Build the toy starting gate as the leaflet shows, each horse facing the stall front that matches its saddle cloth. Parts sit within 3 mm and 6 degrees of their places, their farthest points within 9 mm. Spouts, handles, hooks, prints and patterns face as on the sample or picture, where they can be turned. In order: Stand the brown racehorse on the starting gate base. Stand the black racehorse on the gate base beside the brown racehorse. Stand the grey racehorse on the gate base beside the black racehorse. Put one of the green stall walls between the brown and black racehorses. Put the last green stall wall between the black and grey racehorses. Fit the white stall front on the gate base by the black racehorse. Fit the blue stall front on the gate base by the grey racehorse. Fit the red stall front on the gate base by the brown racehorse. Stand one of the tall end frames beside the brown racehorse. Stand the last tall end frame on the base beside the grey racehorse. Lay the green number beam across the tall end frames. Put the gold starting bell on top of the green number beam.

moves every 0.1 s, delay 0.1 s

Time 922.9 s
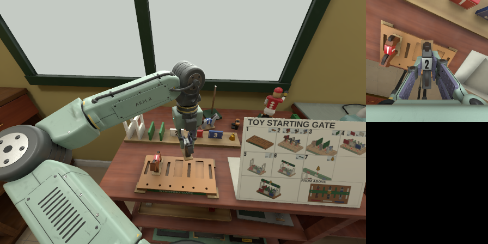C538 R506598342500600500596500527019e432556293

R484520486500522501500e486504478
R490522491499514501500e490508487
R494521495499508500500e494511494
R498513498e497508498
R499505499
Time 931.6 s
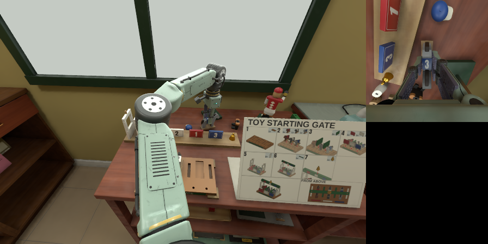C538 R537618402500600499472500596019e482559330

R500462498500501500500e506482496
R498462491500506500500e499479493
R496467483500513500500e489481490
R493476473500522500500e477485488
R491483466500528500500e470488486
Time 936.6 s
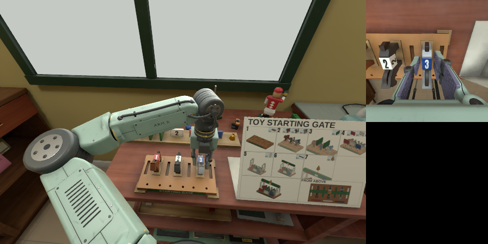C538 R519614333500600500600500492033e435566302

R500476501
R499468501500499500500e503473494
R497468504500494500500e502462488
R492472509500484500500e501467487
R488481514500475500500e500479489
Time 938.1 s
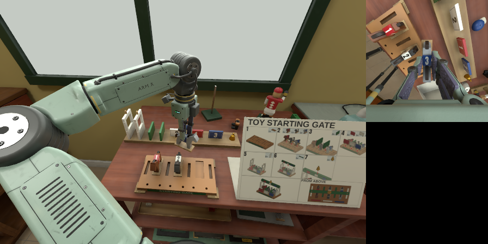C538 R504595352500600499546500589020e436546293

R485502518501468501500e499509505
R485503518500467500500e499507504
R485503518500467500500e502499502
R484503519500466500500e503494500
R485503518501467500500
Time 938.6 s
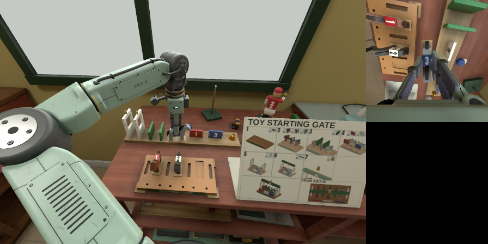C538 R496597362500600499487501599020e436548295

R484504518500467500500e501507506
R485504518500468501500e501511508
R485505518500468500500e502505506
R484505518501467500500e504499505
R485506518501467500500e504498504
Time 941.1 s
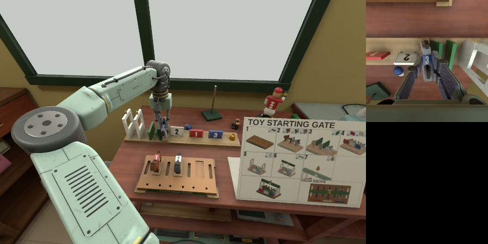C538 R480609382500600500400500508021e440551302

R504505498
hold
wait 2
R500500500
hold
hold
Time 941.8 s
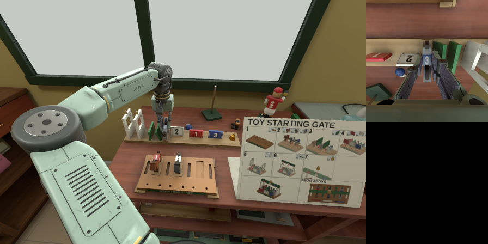C538 R482610381500600500400500508020e440551301

hold
R500500500500500500506
hold
hold
hold
R500501501
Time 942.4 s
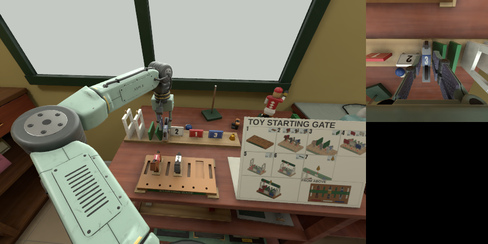C538 R482610381500600500400500508026e440551301

R500504501
R501508500
R501510500
R500510500
R500506500
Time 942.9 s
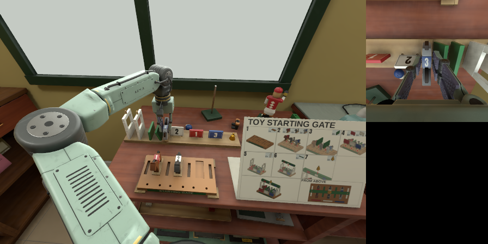C538 R483613381500600500400500508026e440553302

hold
hold
R500500500500500500474
hold
hold
hold
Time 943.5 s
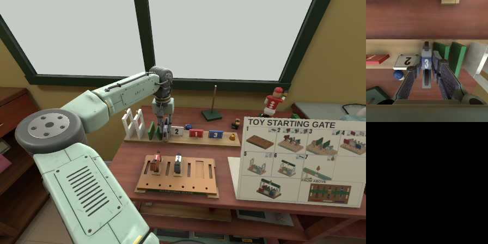C538 R483614381500600500400500508023e439553302

hold
hold
hold
hold
hold
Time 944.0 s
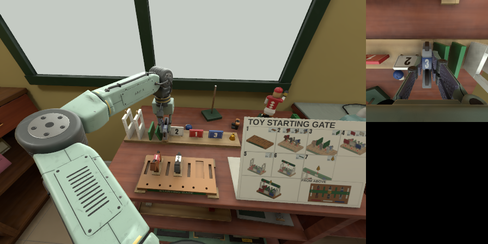C538 R483614381500600500400500508020e439553302

hold
R500491500
R500481500
R500468500e505484497
R501462499500502500500e505488499
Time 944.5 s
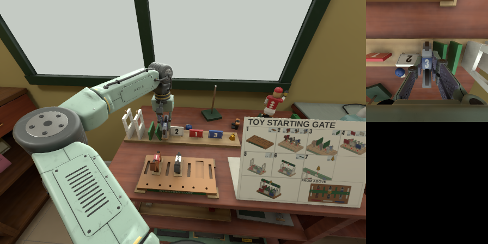C538 R483609381500600500400500508019e440552302

R504465496500508500500e502497500
R507475491500517500500
R510484486500525500500
R513488483500531500500
R514493482500534500500e496501496
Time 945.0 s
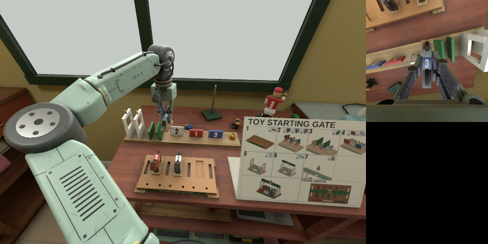C538 R486595377500600501406500535019e440549301

R514495482499535500500e496501496
R514496482499535500500e496504498
R514498482500534500500e497500497
R514499482500534500500e497498495
R514498481500535500500e497501497
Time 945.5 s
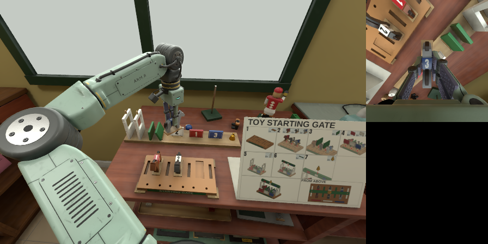C538 R493593367500600501445499584019e438550298

R515499481499535500500e497507500
R514501482499535500500e497509501
R514501482500535500500e497509501
R514501482500534500500e498508502
R514501482499534500500e498510503
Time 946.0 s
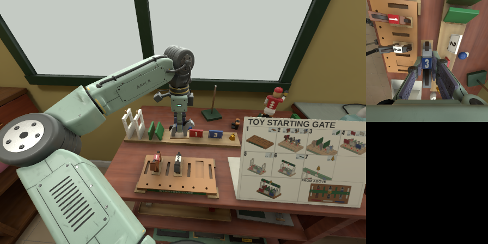C538 R500593359500600501500499600019e436553298

R514502482499534500500e499505501
R515503482500535500500e499504501
R515503481500535500500e500496498
R514504481500535500500e500494497
R513505482499534500500e500500500
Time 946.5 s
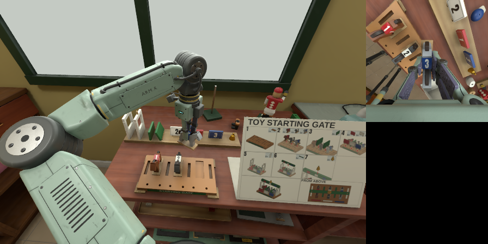C538 R508594348500600501563500577019e436555298

R514506482499535499500e500510505
R515508482499535500500e500504503
R514511482500534500500e501498500
R514514482500533500500e500503502
R511517485500529499500e500515506
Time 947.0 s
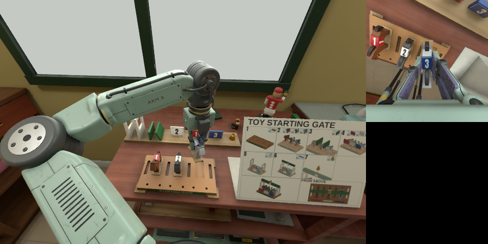C538 R515598339500600500595500531019e436555299

R510521488500524499500e500518507
R507523491499517500500e499515505
R504521495500510500500
R501513498500504500500
hold
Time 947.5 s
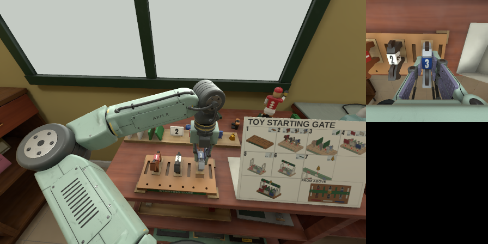C538 R519609333500600500600500492019e436562301

R500500500
hold
R500500500
R500502499
R500504499
R500505499
R500505500
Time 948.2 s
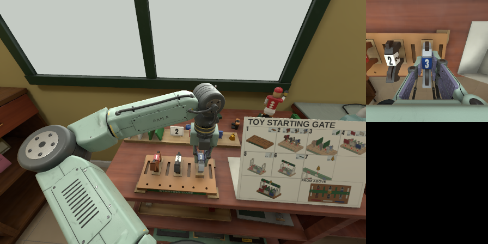C538 R519610333500600500600500492019e436563302

R500504500
R500504500
R500504499
R500504499
R500504500
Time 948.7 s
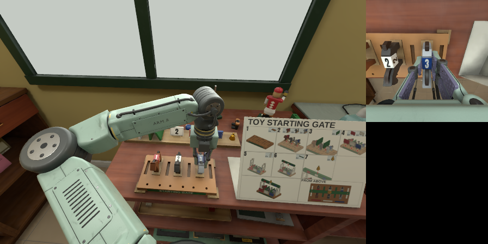C538 R519613333500600500600500492019e435565302

R500504500
hold
hold
R500500500
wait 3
R500500500500500500513
hold
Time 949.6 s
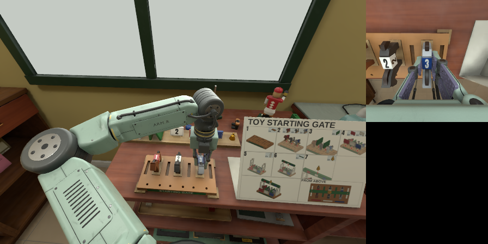C538 R519614333500600500600500492019e435565302

hold
hold
hold
hold
R500496500
R500486500
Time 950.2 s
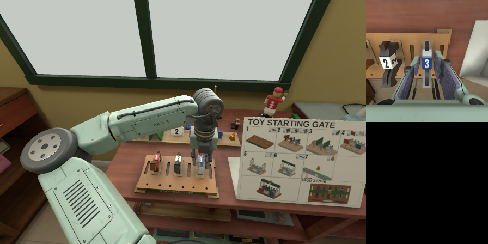C538 R519614333500600500600500492033e435565302

R500475500500499500500
R500468501500498500500e504483499
R497468504500494500496e504480497
R492474509500485500500e501481493
R487481514500475500500e499483491
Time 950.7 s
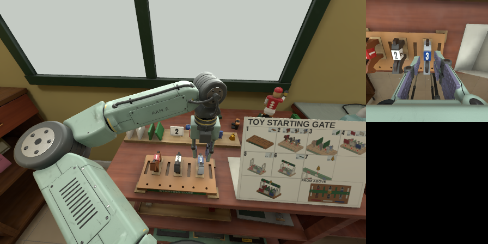C538 R519601334500600500600500496031e436559301

R484489517500470500500e498486490
R483492518500467500500e497487490
R484496518500468500500e498488491
R483497519500466500500e499488491
R483499519500467500500e499490492
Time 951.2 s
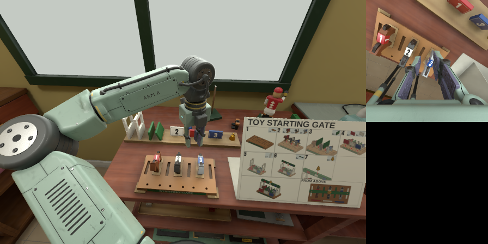C538 R512595341500600500591500542029e435552296

R483499519500467500500e500490493
R483500518500467500500e500490494
R483501518500467501500e501490495
R483501518501468501500e502491496
R483502519501467500500e499505502
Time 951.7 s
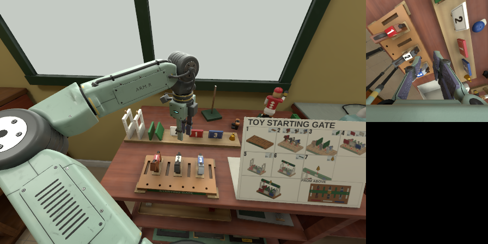C538 R503595351501600499550500586029e435546293

R483502519501466500500e498509504
R484503519500467500500e501503503
R483503519500467500500e503496501
R484503518500468500500e503494500
R483503518501467500500e502500503
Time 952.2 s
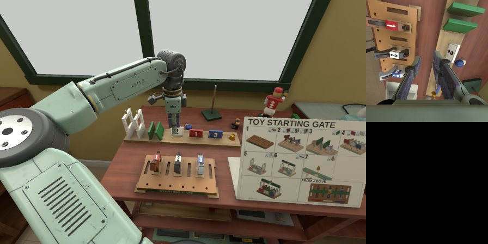C538 R493596362500600500487500599029e436547294

R483504518501466501500e500510507
R483504518500467501500e501509507
R483505519500467500500e503502505
R483506519500467500500e504498504
R483506519501466500500e504498504
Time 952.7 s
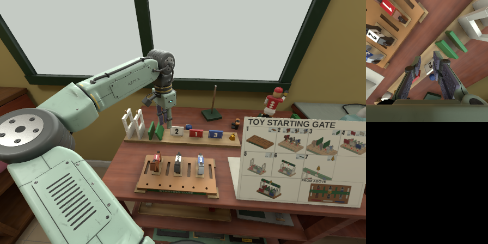C538 R485598372500600500433500574029e437549296

R484507518501467500500e505498505
R484509517500468500500e505500506
R486510516500473500500e504502506
R488512513500477501500
R491514509501483501500
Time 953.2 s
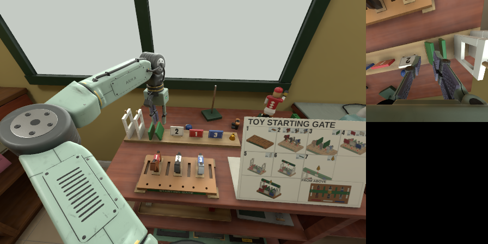C538 R476602381501600500403501525029e439549299

R495512506501490500500
R498507503
R500502501500499500500
hold
hold
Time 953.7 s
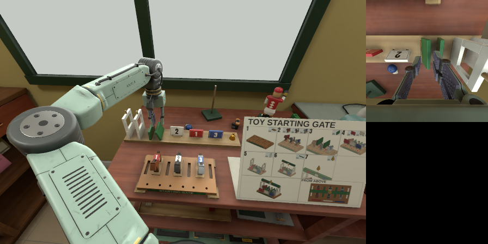C538 R474607384500600500400500508029e439551301

R500507499
R499514499
R499518499
R500516500e498504500
R502512500
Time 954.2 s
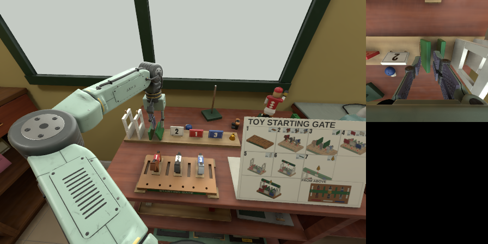C538 R473611384500600500400500508029e438553300

R503508500
R506505500
R507503500500500500493
R507501499
R506500499
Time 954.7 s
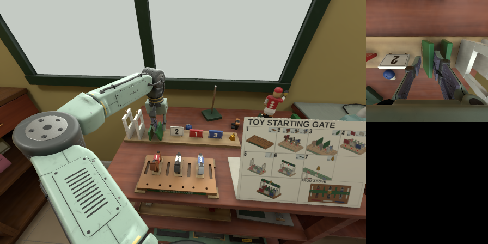C538 R476616384500600500400500508027e438554301

R504499500
hold
R500500500
R500500500500500500479
hold
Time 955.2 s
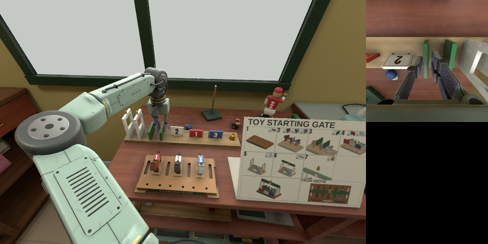C538 R477616383500600500400500508022e439554302

R500500500
hold
hold
hold
hold
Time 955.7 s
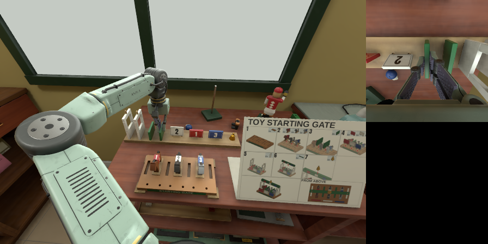C538 R477616383500600500400500508010e439554302

hold
hold
hold
R500492500
R500481500
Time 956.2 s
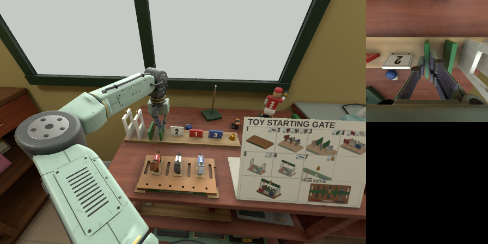C538 R477616383500600500400500508009e439554302

R503468498e505483497
R507461494e506481497
R516461487e502490496
R523468477e498494493
R524482464e492492485
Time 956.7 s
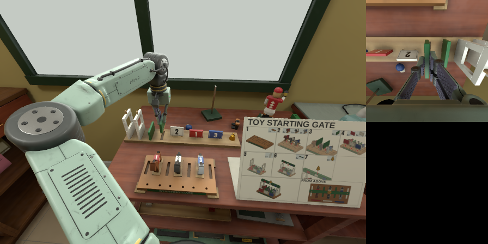C538 R481600381500600500400500508009e440548300

R521491453e486490476
R512500447e479502472
R503505445e474514470
R497509445e474514466
R496512446e477510464
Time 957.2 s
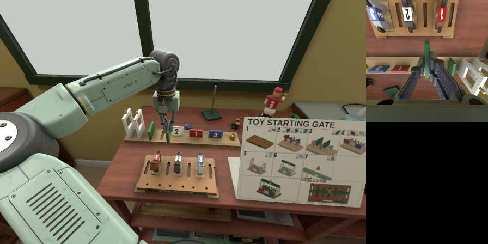C538 R489595357499600501400499508009e432547288

R498517454e482508468
R500522463
R501524476
R502523487
R501514496
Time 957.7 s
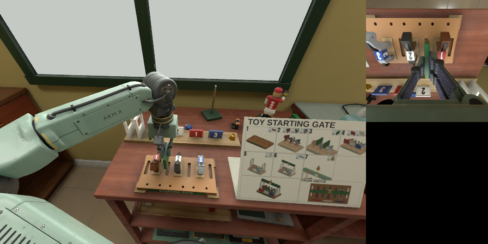C538 R488605335500600500400500508009e423553273

hold
hold
R500500499
hold
R500502500
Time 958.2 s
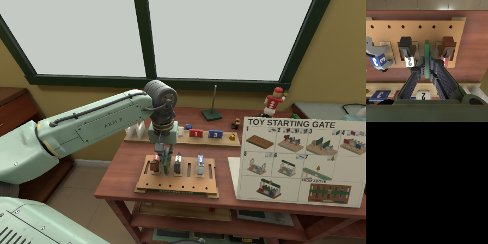C538 R488608334500600500400500508009e422554273

R500504500
R500505500
R500505500
R500505500501499500500
R500505500
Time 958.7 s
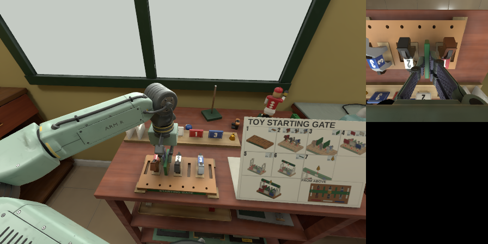C538 R488611334500600500400500508009e422556273

R500505500
R500505500
R500506500
R500507500
R500508500e501498500
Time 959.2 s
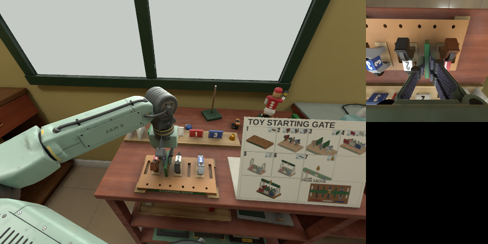C538 R488613334500600501400500507009e421557273

R500508500e501498500
R500508500e500503501
R500509500
R500511500
R500513499
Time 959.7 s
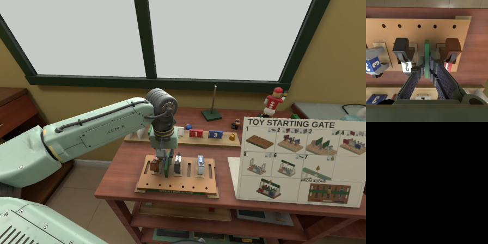C538 R488614335500600500400500507009e421557274

hold
R500501501500500500500
R500501500
hold
hold
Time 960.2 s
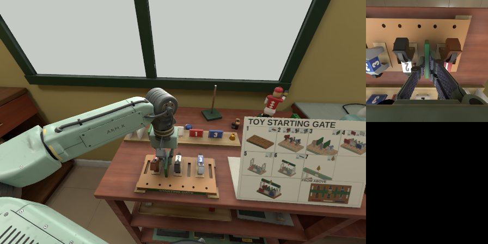C538 R488614334500600500400500507009e422556273

hold
hold
R500501499500500500511
hold
hold
hold
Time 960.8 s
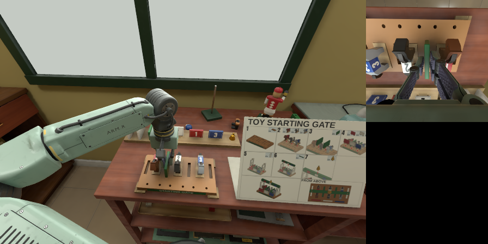C538 R488614334500600500400500507018e421557273

hold
R500492499
R500481500500500500506
R499472502
R497468506e505485500
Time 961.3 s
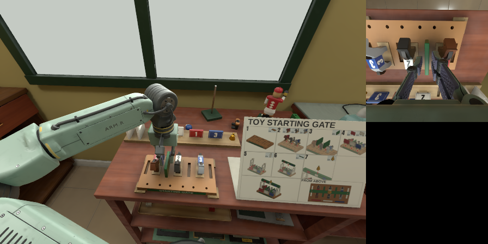C538 R488609334500600500400500507024e422555273

R492473517e506487505
R486481530e507493513
R480490541e507500519
R477496548e509502523
R477500550e510505525
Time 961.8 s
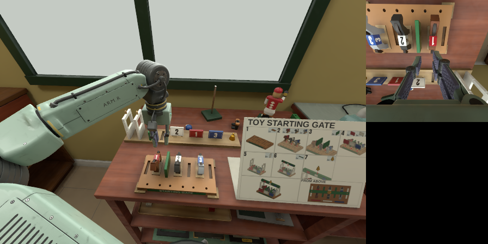C538 R481598348500600500400500507026e425551278

R477502550e511506527
R476504550e512507527
R476506549e514507528
R478510546e514509526
R482514538e513508523
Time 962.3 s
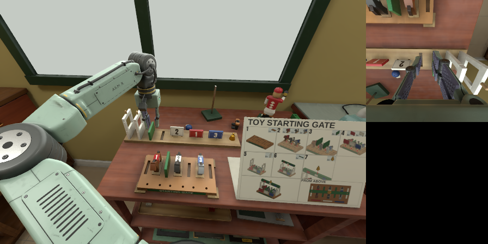C538 R469600374500600499400500507026e432554292

R487517527
R492519517
R496515509
hold
hold
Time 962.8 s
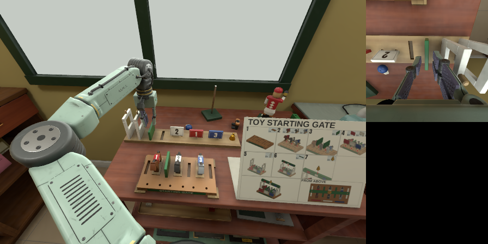C538 R464608385500600500400500507026e436559300

R500500499
hold
R500505500
R500511500500501500500
R500516500
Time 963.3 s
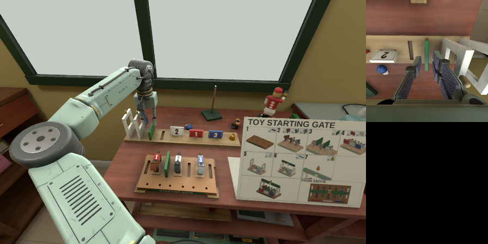C538 R464609385500600500400500507026e435560300

R500518500
R501515500
R501510500
R500505500
hold
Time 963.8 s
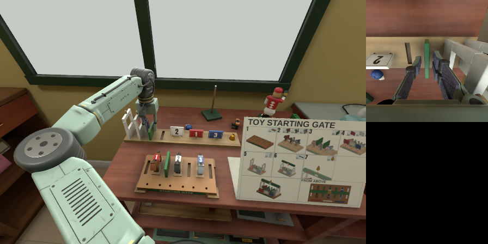C538 R465616385500600500400500508026e434564300

hold
R500500500500500500474
hold
hold
hold
hold
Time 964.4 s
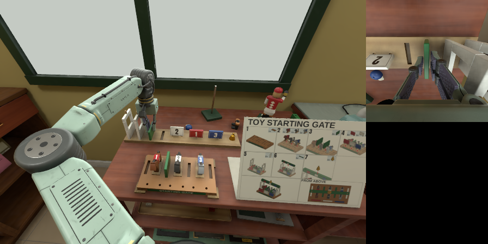C538 R464616385500600500400500508017e434564300

hold
hold
hold
hold
hold
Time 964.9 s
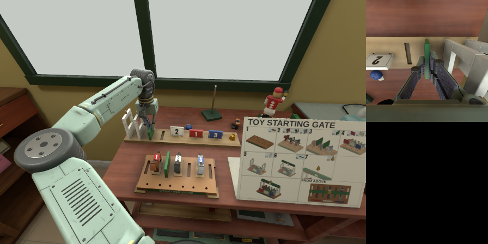C538 R464616385500600500400500508010e434564300

hold
hold
R500491500e501492498
R501482499
R503470497
